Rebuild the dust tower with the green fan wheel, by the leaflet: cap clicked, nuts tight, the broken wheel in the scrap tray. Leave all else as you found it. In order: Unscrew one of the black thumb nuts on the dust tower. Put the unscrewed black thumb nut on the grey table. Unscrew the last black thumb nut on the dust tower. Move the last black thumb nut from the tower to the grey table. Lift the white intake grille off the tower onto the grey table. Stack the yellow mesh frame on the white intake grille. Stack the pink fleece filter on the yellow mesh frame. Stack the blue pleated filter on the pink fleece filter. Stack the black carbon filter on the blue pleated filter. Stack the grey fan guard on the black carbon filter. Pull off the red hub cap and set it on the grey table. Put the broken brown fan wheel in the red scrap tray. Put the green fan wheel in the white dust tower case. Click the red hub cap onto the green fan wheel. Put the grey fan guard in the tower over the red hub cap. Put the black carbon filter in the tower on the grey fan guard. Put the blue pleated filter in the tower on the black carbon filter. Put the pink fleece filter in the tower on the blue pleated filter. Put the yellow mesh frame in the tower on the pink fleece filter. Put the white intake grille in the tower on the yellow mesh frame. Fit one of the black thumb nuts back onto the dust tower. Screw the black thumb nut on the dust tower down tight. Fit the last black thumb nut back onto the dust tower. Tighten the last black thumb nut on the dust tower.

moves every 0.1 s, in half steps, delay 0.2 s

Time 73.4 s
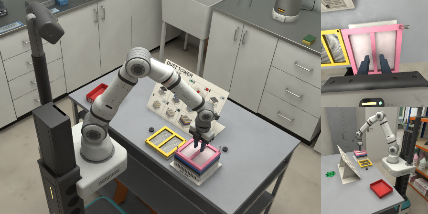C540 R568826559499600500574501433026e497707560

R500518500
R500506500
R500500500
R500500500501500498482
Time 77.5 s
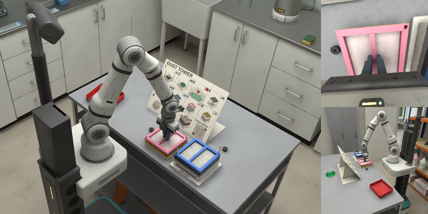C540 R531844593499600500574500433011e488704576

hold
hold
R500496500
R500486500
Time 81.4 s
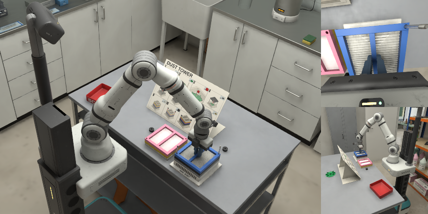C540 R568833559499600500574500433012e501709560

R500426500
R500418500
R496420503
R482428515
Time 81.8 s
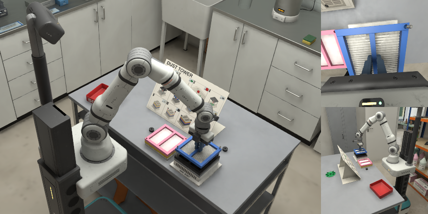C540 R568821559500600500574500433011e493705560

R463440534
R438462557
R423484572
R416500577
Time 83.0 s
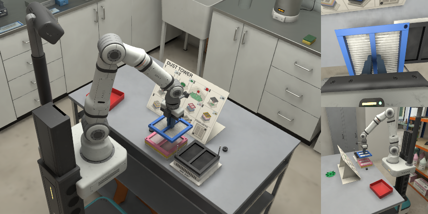C540 R533823591500600499574500433011e473698570

R496548503
R497522501
hold
hold
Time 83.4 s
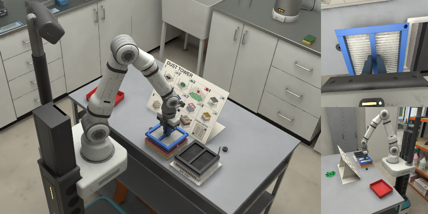C540 R531837593499600500574500433011e482701574

hold
R500508500
R500516500
R500520500
R500518500500500500515
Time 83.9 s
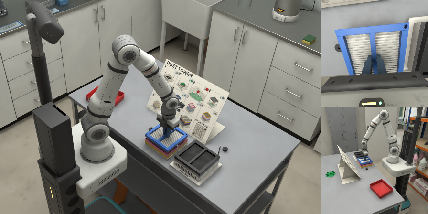C540 R531839593499600500574500433011e484702575

R498512499
hold
hold
R500496500
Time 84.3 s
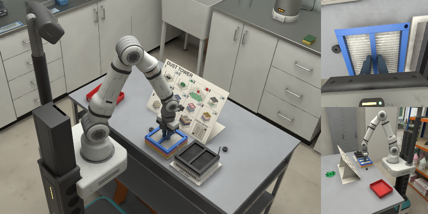C540 R531842593499600500574500433026e486703575

R502486501
R504474497
R516468484
R534468468
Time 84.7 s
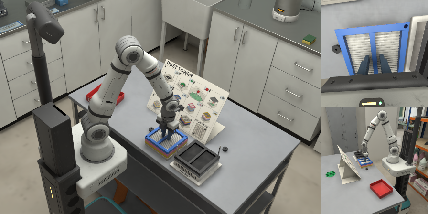C540 R531840593499600500574500433026e484702574

R552474451
R566480439
R573486431
R577488428
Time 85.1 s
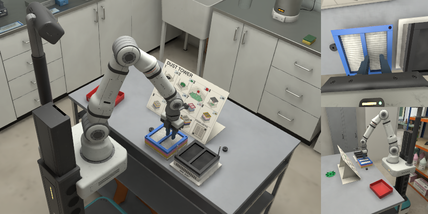C540 R541833583499600500574501433026e485702570

R576490430
R575492432
R570496436
R562496443
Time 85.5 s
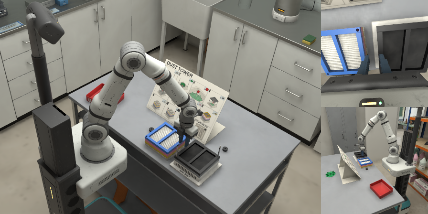C540 R557831569499600500574501433026e493705564

R544496458
R528498474
R514500487
hold
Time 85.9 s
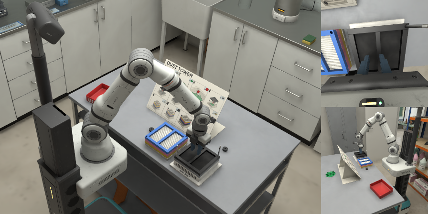C540 R567831560499600500574501433026e499708560

hold
hold
hold
R499512502
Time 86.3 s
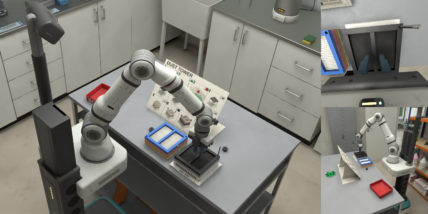C540 R568831559499600500574501433026e500709560

R499526502
R500534500
R500532500
R498520499
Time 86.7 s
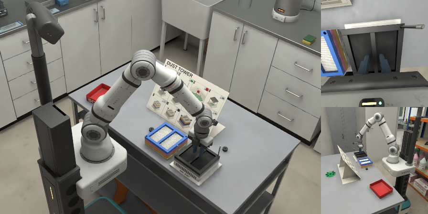C540 R568835559499600500574500433026e502710560

hold
R500500500
R500500500500500500482
hold
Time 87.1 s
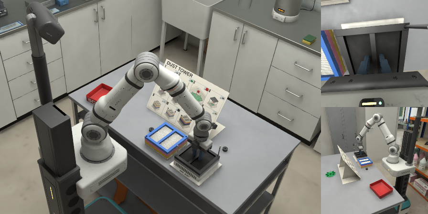C540 R568838559499600500574500433026e504711560

hold
hold
hold
hold
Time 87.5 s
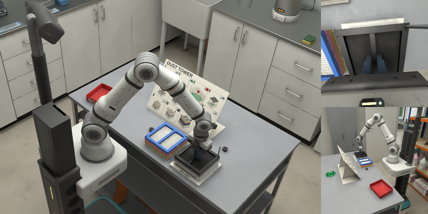C540 R568838559499600500574500433012e504711560

R500498500
R500490500500500500496
R500480500
R500460500
R500442500
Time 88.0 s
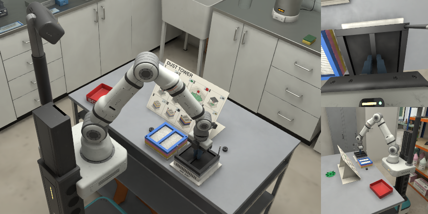C540 R568835559499600500574500433012e503710560

R500428500
R500422500
R500422500
R496430503
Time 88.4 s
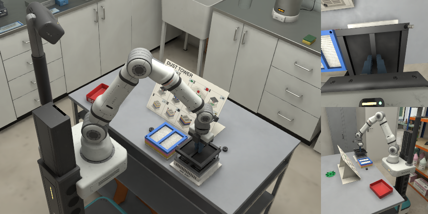C540 R568822559499600500574500433011e495706560

R482450515
R464472532
R443486553
R428492568
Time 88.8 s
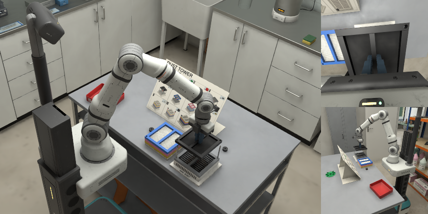C540 R563811564499600500574500433011e486702562

R420498574
R420500574
R420504574
R421512573
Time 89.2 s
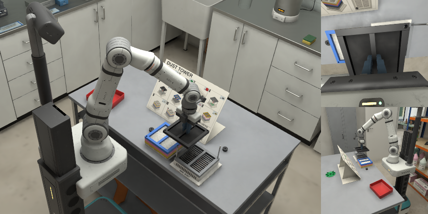C540 R546810579500600499574500433011e473698565

R430540564
R446568552
R467586534
R483586518
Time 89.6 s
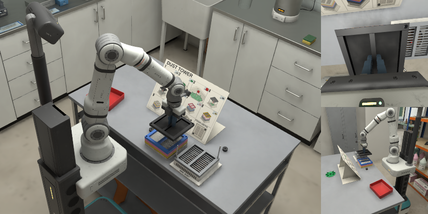C540 R534818590500600499574500433011e469697568

R492568507
R496544503
R500520500
R500504500
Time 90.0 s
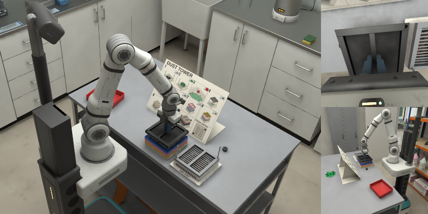C540 R531833593499600500574500433011e479700573

hold
hold
R500508500
R500516500
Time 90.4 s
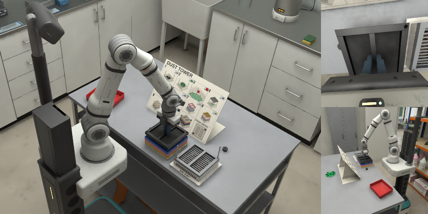C540 R531833593499600500574500433011e479700573

R500520500
R498520499500500500515
hold
R501504498
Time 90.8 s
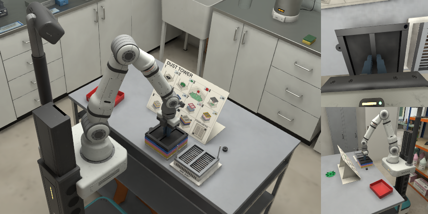C540 R531837593499600500574500433014e483701574

hold
R500498500
R499486502
R501474498
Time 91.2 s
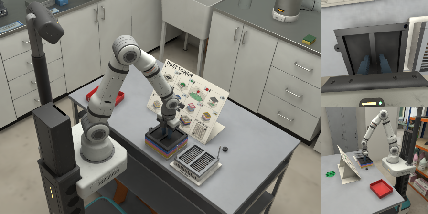C540 R531838593499600500574500433026e483702574

R515464485
R534464468
R555474451
R567490437
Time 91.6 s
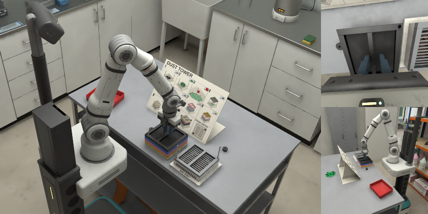C540 R536831588499600500574500433026e479700571

R576502430
R577508428
R576510430
R573512431
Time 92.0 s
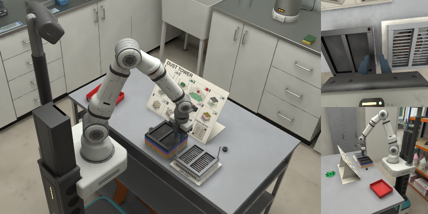C540 R549831576499600500574501433026e488703567

R568514435
R562514443
R546512459498500499500
R528506474
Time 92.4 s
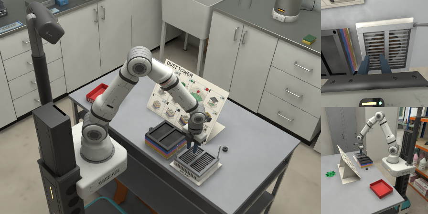C540 R565834561499600500574501433026e499708562

R511502488
hold
R500500500
hold
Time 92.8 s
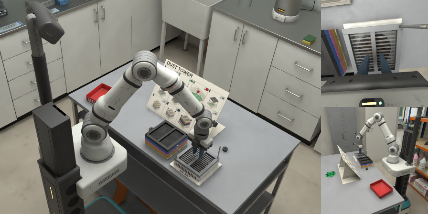C540 R568834559499600500574500433026e502710560

R500502500
R500514500
R500526500
R500532500
R500532500
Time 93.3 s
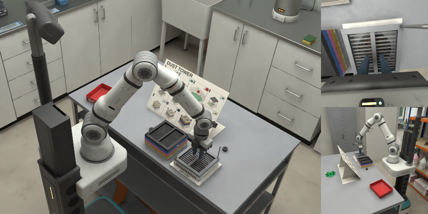C540 R568838559499600500574500433026e504711560

R499520502
hold
R500500500
R500500500500500500482
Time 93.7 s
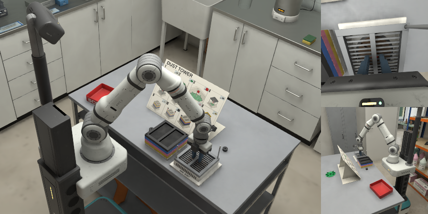C540 R568842559499600500574500433026e506713560

hold
hold
hold
hold
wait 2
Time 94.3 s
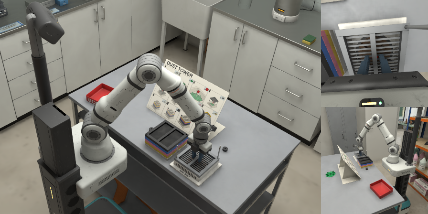C540 R568842559499600500574500433023e506713560

hold
R500496500
R500482500500500500496
R500466500
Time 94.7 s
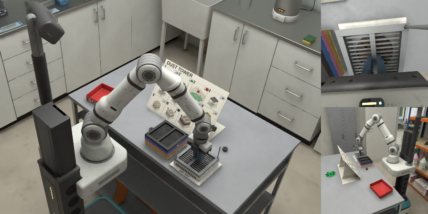C540 R568841559499600500574500433012e506713560

R500444500
R498428499
R498420499
R498418499
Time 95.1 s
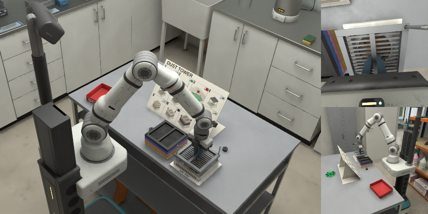C540 R568831559499600500574500433011e500709560

R501420498
R497426501
R485444515
R466464532
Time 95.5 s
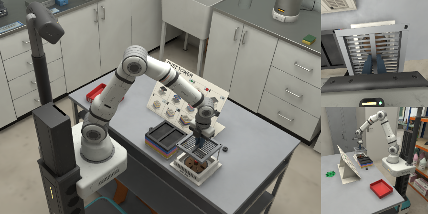C540 R568814559499600499574500433011e490704560

R446482552
R433492563
R424500570
R422504571
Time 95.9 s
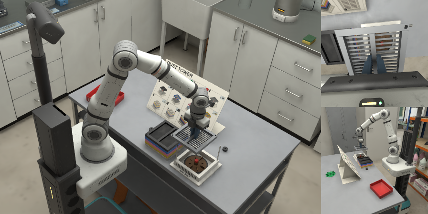C540 R555809570500600499574500433011e480700563

R423508572
R424514570
R430532564
R438552557
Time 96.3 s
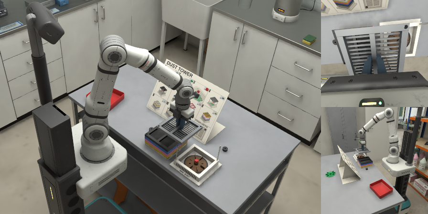C540 R541811584500600499574499433011e469697566

R459570541
R476576523
R490560510
R496538503
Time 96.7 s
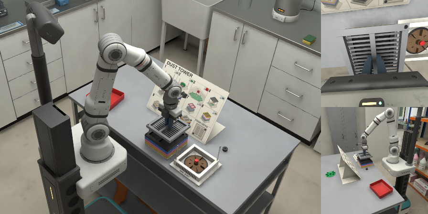C540 R532825592499600499574500433011e472698570

R500518500
hold
hold
hold
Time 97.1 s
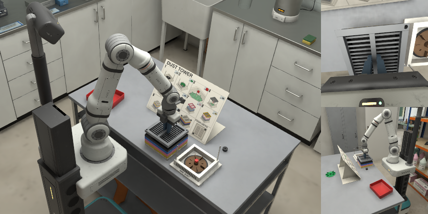C540 R531830593499600499574500433011e476699572

R500506500
R500516500
R500520500
R500520500500500500515
hold
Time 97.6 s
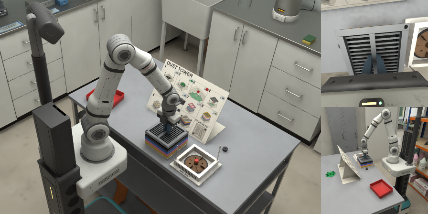C540 R531833593499600499574500433011e479700573

hold
R500502500
R500498500
R500486500
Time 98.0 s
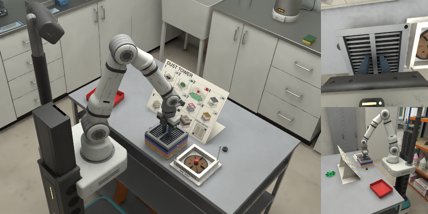C540 R531834593499600499574500433026e480700573

R503474499500500500504
R516468484
R535468467
R557478447
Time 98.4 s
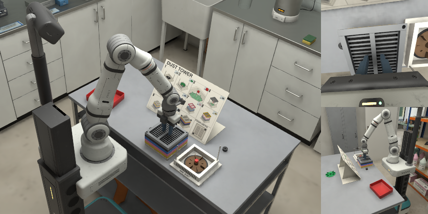C540 R532830592499600499574500433030e477699571

R572490432
R580502426
R581508424
R580514426
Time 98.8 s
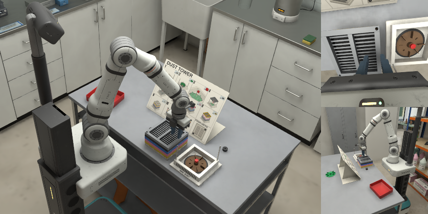C540 R548827577499600500574501433030e483701567

R578520426
R571530434
R558540445
R537540466
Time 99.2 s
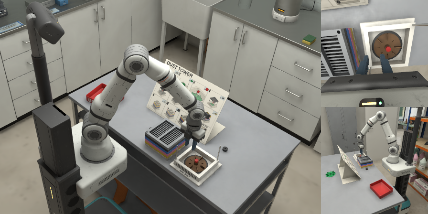C540 R564832562498600500574501433030e497707562

R518532485
R505518496
hold
hold
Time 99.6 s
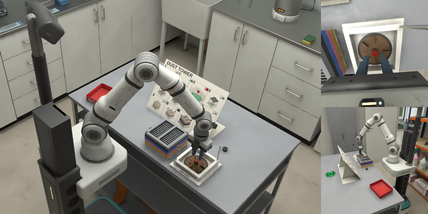C540 R568838559499600500574501433030e504711560

hold
R500512500
R500526500
R500534500
R500530500
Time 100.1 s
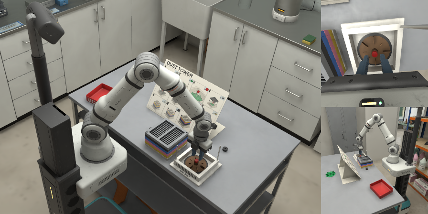C540 R567841559499600500574500433030e506713560

R500518500
R500506500501500498500
hold
R498498499500500500488
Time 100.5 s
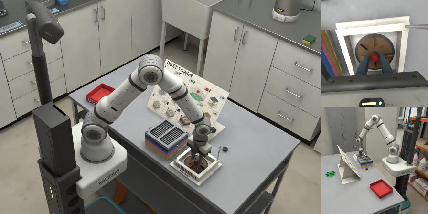C540 R568845559499600500574500433030e509714560

hold
hold
R500500500
hold
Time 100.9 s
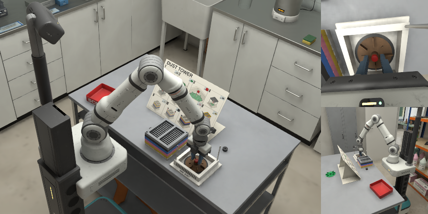C540 R567845559499600500574500433026e508714560

hold
hold
R500506500
R500510500
R500508500
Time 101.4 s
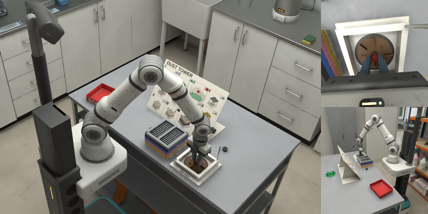C540 R567846559499600500574500433019e509714560

R500506500500500500489
hold
hold
hold
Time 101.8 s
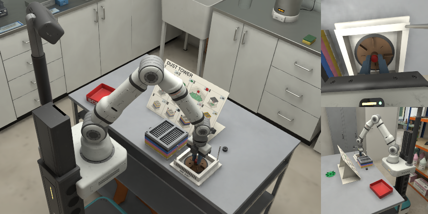C540 R568846559500600500574500433018e509715560

R499506502499500502500
R499502502492500507500
R499498502486500513500
R500494500482500515500
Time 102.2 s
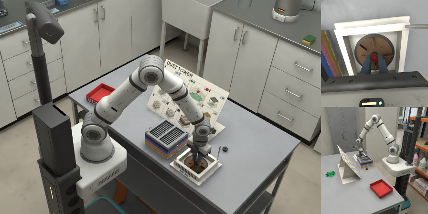C540 R567846559496600496574500433017e509715561

R499492502482500515500
R499494502490500510500
R500500500
R500500500500500500500
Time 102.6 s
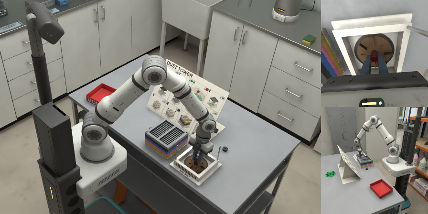C540 R567845559488598486574500433017e512717564

hold
hold
R500498500507500495500
R500494500514500487500
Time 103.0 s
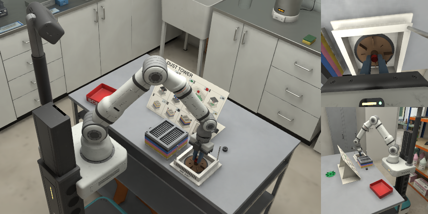C540 R567845559488598486574500433017e512717564

R500488500519500483500
R500486500518500485500
R500486500510500490500
R501486498505500496500
